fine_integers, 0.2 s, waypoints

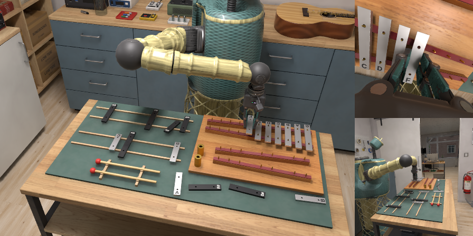R 558 49 91, 0 0 -100, -21 -98 0, 23. Base. Camera 1680 -253 977, -79 0 -61, -1 100 1
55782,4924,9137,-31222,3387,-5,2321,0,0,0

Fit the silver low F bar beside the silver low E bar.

55742,4821,9068,-31223,3391,-2,1385,6,1,-3
